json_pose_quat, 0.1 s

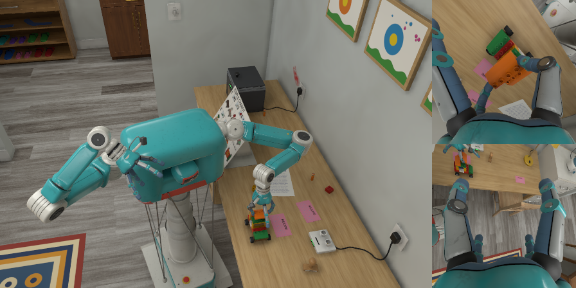R 315 -182 533, 51 55 -67, 62 -77 -16, 126, tips 0 -73 123, 72 0 123, 0 72 123, -72 0 123. L 351 269 147, 15 -5 -99, -26 -97 1, 56, tips 0 35 122, 98 0 106, 0 -35 122, -97 0 107. Base. Camera 1136 -332 1412, -67 32 -67, 43 90 1
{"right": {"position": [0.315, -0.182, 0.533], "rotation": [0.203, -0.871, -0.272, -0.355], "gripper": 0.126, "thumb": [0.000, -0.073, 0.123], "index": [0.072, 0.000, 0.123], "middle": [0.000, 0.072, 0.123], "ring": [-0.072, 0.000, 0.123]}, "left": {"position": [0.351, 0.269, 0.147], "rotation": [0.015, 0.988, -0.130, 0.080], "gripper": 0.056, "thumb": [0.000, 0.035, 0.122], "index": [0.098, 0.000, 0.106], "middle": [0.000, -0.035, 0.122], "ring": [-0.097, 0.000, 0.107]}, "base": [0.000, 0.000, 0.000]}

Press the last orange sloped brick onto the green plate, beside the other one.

{"left": {"position": [0.346, 0.268, 0.145], "rotation": [0.016, 0.988, -0.128, 0.083], "gripper": 0.041, "thumb": [0.000, -0.001, 0.102], "middle": [0.000, 0.012, 0.089], "ring": [-0.098, 0.000, 0.106]}}
